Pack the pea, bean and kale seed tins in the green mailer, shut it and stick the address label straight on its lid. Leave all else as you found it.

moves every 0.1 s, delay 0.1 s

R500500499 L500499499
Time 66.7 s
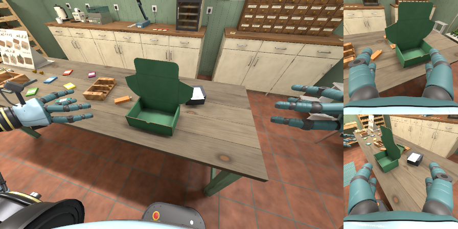C547 R572547302439534572578508562112t519434631i519566631m481566631r481434631e609599233 L419566323560531574578497438112t519566631i519434631m481434631r481566631e401607236

R500497499 L500497499
R500491499e500492500 L500491499e500492500
R500483499e500483500 L500483499e501483499
R500474499e500475500 L500474499e500475500
R500468498e503469502 L500468499e497471502
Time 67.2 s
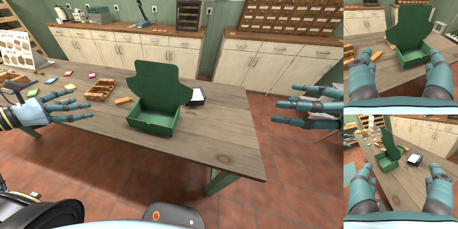C547 R572547302439534572578508562112t519434631i519566631m481566631r481434631e609598234 L419565323560531574578497438112t519566631i519434631m481434631r481566631e400607236

R500467498e504468502 L500467499e497471503
R500470499e502471501 L500470499e498472501
R500472499e500473500 L500472499e500473500
R500472499e500473500 L500472499e500473500
R500473499e499474500 L500473499e501473500
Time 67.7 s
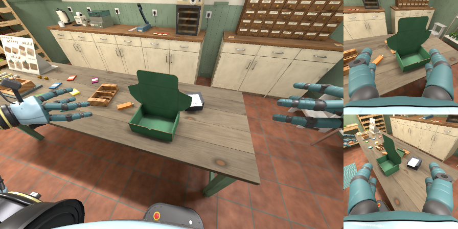C547 R572545302439534572578508562112t519434631i519566631m481566631r481434631e610597234 L419564323560531574578497438112t519566631i519434631m481434631r481566631e399606236

R500474499e498475499 L500474499e502474499
R500479499e495479497 L500479498e505476496
R500487499e496486497 L500487498e504484496
hold
hold
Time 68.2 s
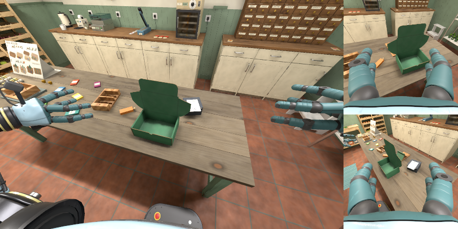C547 R572547303439534572578508562112t519434631i519566631m481566631r481434631e608599233 L419566323560531574578497438112t519566631i519434631m481434631r481566631e401607235

hold
hold
B501502500
B502505500
R499499499 B504510501
L498500500 B507515502
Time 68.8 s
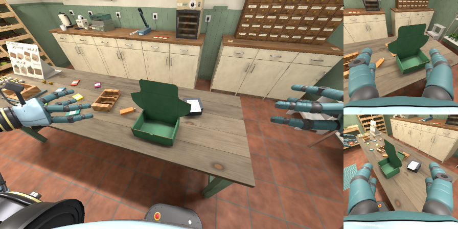C547 R572547303439534572578508562112t519434631i519566631m481566631r481434631e608598234 L419565323560531574578497438112t519566631i519434631m481434631r481566631e400607236

B509520502
B510524502
B512529503
B514533503
B516536503
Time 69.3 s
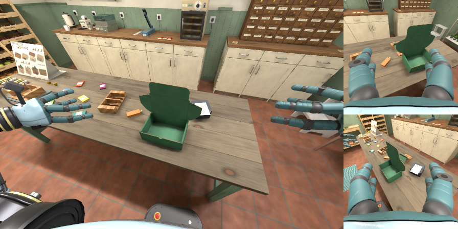C547 R572547303439534572578508562112t519434631i519566631m481566631r481434631e609599234 L419565323560531574578497438112t519566631i519434631m481434631r481566631e401607236

B517540503
B519544504
B520547504
B521550505
B523554505
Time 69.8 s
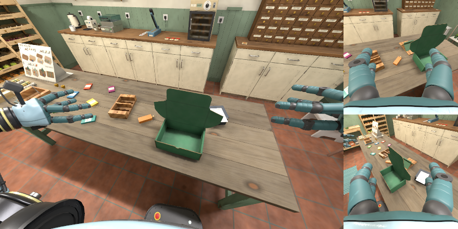C547 R572547303439534572578508562112t519434631i519566631m481566631r481434631e608599234 L419565323560531574578497438112t519566631i519434631m481434631r481566631e400607236

B524557505
B525559505
B526560505
B527562505
B527564506
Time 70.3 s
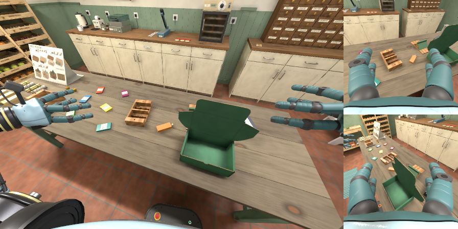C547 R572547302439534572578508562112t519434631i519566631m481566631r481434631e608598234 L419565323560531574578497438112t519566631i519434631m481434631r481566631e400607236

B528566506
B529567506
B529568506
B529568506
B529568506
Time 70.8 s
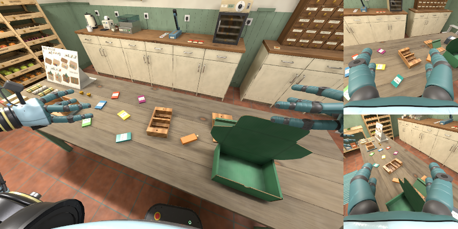C547 R572547302439534572578508562112t519434631i519566631m481566631r481434631e609598233 L419566323560531574578497438112t519566631i519434631m481434631r481566631e401607235

B528567506
B528567506
B528566506
B528565506
B527563506
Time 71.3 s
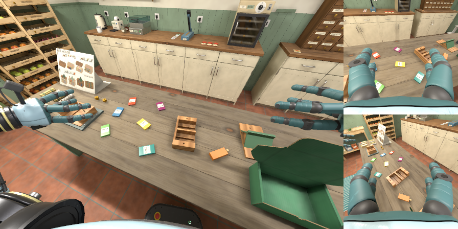C547 R572547302439534572578508562112t519434631i519566631m481566631r481434631e609598233 L419566323560531574578496438112t519566631i519434631m481434631r481566631e401607235

B526561505
B525559505
B524557506
B523554505
B522551504
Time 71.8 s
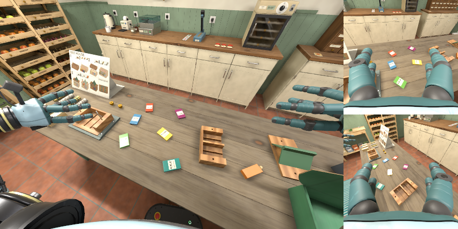C548 R573547302440534572578508562112t519434631i519566631m481566631r481434631e610599232 L420566322560531574578496438112t519566631i519434631m481434631r481566631e402607234

B520547504
B519544504
B517541504
B516537503
B514533503
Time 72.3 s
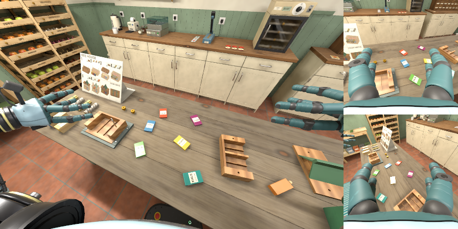C547 R572547302439534572578508562112t519434631i519566631m481566631r481434631e609598233 L419566323560531574578496438112t519566631i519434631m481434631r481566631e401607235

B513529503
B511525502
B508520501
B506515501
B505511501
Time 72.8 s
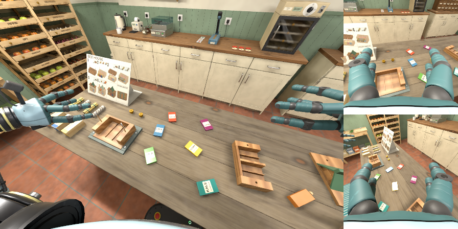C547 R572547302439534572578508562112t519434631i519566631m481566631r481434631e609598233 L419566323560531574578496438112t519566631i519434631m481434631r481566631e401607235

B503507501
hold
hold
hold
hold
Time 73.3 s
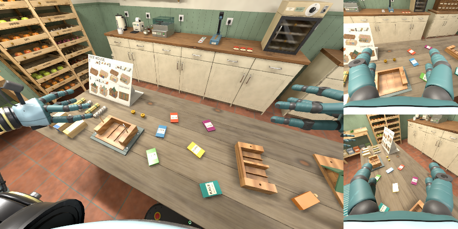C547 R572547302439534572578508562112t519434631i519566631m481566631r481434631e609598233 L419565323560531574578497438112t519566631i519434631m481434631r481566631e400607236

hold
hold
hold
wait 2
R499499499500500501500
R497499500499500504500
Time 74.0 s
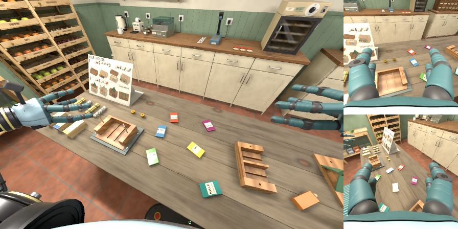C547 R572547302439534572578508562112t519434631i519566631m481566631r481434631e609598233 L419565323560531574578497438112t519566631i519434631m481434631r481566631e400607235

R492498500497499509500
R487496501494499515500e497504500
R481493502491498522500e496505500
R477491502488497530500e493507499
R473488502484495537500e490510499
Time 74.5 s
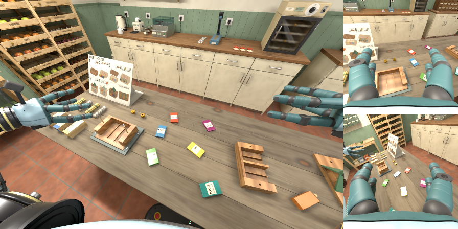C547 R566545303431525568572532561112t519434631i519566631m481566631r481434631e607600234 L419565323560531574578497438112t519566631i519434631m481434631r481566631e401607235

R470485501479493544500e488512499
R469482501474491550500e486513499
R470478501468488556500e484514498
R473475501463485561500e482515498
R478472502457481566500e480516497
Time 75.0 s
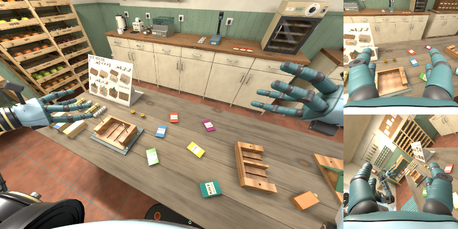C547 R552535304416487552509593537112t519434631i519566631m481566631r481434631e602605233 L419566323560531574578497438112t519566631i519434631m481434631r481566631e401607235

R485471503452475569500e478517497
R493472506447469573500e476517496
R501475511443463576500e474517495
R508481517441458579500e473517494
R514490524440452582500e471517493
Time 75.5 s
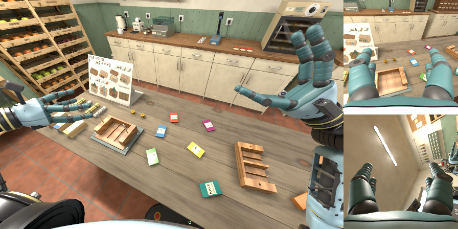C547 R550524308431443544428556459112t519434631i519566631m481566631r481434631e592612232 L419566323560531574578497438112t519566631i519434631m481434631r481566631e401607235

R518502531441448585500e470516492
R519516537443445588500e469515491
R517531542445443590500e468513490
R510547544448443593500e468512490
R500561543451446595500e468510489
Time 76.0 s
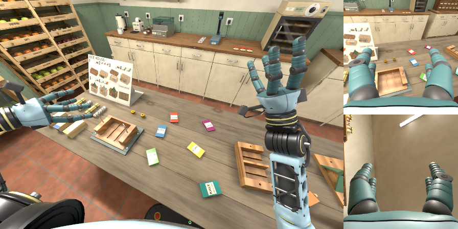C547 R558531324478429567500432427112t519434631i519566631m481566631r481434631e580618228 L419566323560531574578497438112t519566631i519434631m481434631r481566631e401607235

R489572539453450597500e469509489
R475580532454455597500e469507488
R460591524452463595500e469505489
R446602515448476580500e470504490
R439609502444488551500e473502493
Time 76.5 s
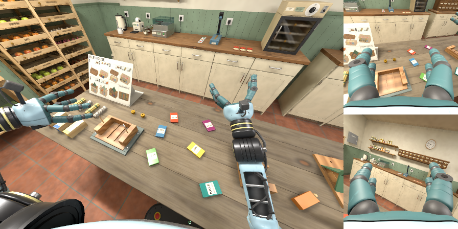C547 R548567339498477597600490500112t519434631i519566631m481566631r481434631e566621223 L419565323560531574578497438112t519566631i519434631m481434631r481566631e401607235

R437607487443494521500e476501496
R438599472446492502500e478500498
R442587460450489493500e479500500
R447574451455487490500e481500501
R453561446460486488500e482499501
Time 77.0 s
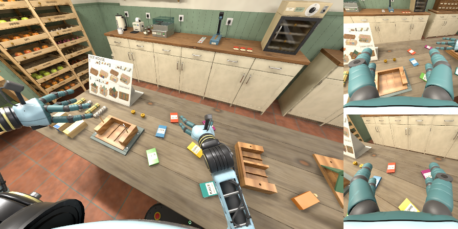C547 R522608328488549586599508509112t519434631i519566631m481566631r481434631e556621221 L419566323560531574578496438112t519566631i519434631m481434631r481566631e401607235

R460549445465486489500e483499501
R468538448469486489500e485499501
R475528453474487491500e487499501
R481520459479488492500
R487514468484491494500
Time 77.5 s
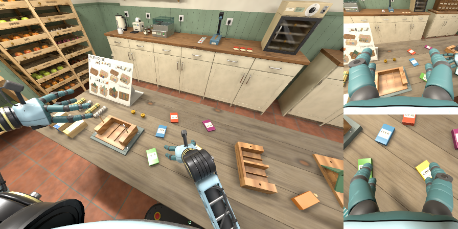C547 R508625307484582556597501526112t519434631i519566631m481566631r481434631e551621220 L419566323560531574578496438112t519566631i519434631m481434631r481566631e401607235

R492508477489493495500
R497504487
R500502494497498499500
hold
R501500499
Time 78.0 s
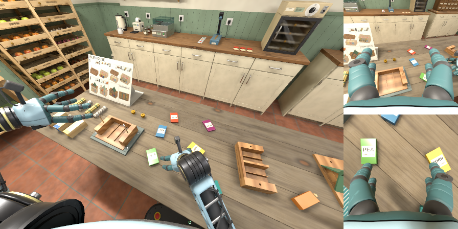C547 R505628300484587546595500532112t519434631i519566631m481566631r481434631e549620220 L419566323560531574578496438112t519566631i519434631m481434631r481566631e401607235

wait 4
R502499499
hold
hold
hold
Re503501504
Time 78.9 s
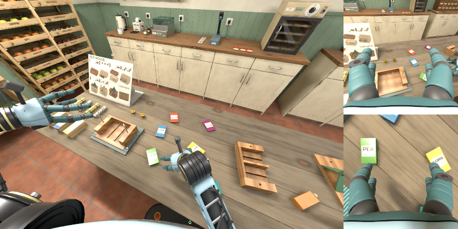C547 R506628300484587546595500532112t519434631i519566631m481566631r481434631e549620220 L419566323560531574578496438112t519566631i519434631m481434631r481566631e401607235

Re517503516
Re534503531
R501499500e546500542
Re550495549
Re550489551
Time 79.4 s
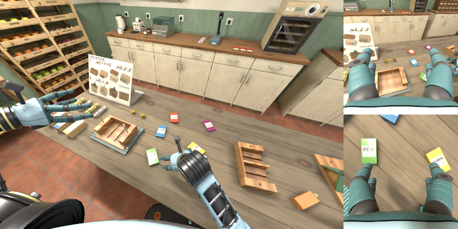C547 R505627300484587547595500532112t519434631i519566631m481566631r481434631e562621232 L419565323560531574578497438112t519566631i519434631m481434631r481566631e401607236

Re547483552
Rt500501500i500499500m500499500r500501500e544477551
R502502507t500512500i500488500m500488500r500512500e535475548
R502504519e521479537
R499506536499500500500t500511500i500489500m500489500r500511500e505485530
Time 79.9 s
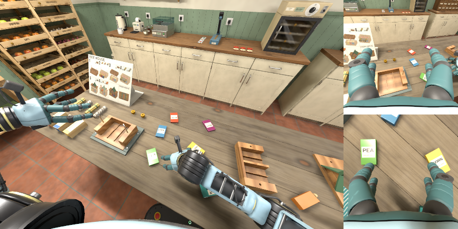C547 R505628303485587546595500532097t519444632i519557632m481557632r481443632e578613252 L419565323560531574578496438112t519566631i519434631m481434631r481566631e401607235

R494506552t500511499i500490499m500490499r500510499e491488528
R483501553t500511500i500489500m500489500r500511500e477489530
R468492544t500503500i500494500m500494500r500506500e464489531
R457482519t500516500i500475499m500475499r500525499e457491526
R450475492t500505500i500493500m500493500r500507500e454493518
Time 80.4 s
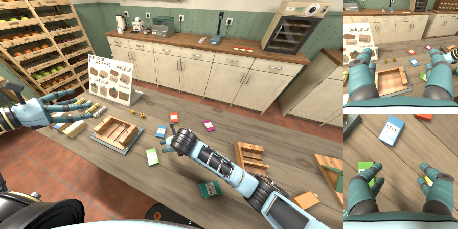C547 R497628321485588545595500532068t519458632i519541632m481541632r481459632e568608264 L419566323560531574578496438112t519566631i519434631m481434631r481566631e401607235

R451472470t500516498i500477497m500477497r500523497e456496510
R454471459t500494500i500509500m500509500r500491500e457497505
R462474459e462497502
R471480466e469497501
R482487477
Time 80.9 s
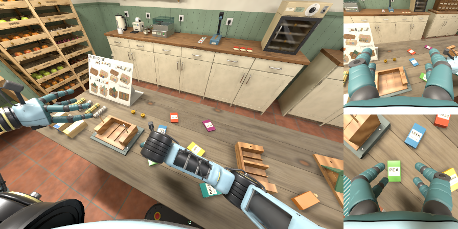C547 R479617308485587546595500532066t519458631i519541632m481541632r481459632e552607267 L419565323560531574578496438112t519566631i519434631m481434631r481566631e401607235

R491493488
hold
hold
hold
R499510501
R497522504
